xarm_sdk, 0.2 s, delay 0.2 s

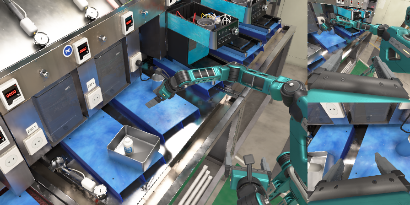R 593 -478 993, 60 -34 -72, -49 -87 0, 94. L 387 74 1165, -34 -88 -33, -93 37 -1, 94. Camera 731 574 1893, -10 -75 -66, -99 16 -4
right.set_servo_cartesian([592.7, -477.8, 993.0, -179.9, -43.7, -29.6])
right.set_gripper_position(846)
left.set_servo_cartesian([387.1, 74.0, 1164.9, -178.6, -71.0, -112.7])
left.set_gripper_position(850)

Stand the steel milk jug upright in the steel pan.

right.set_servo_cartesian([537.3, -561.8, 992.4, -179.9, -43.8, -33.9])
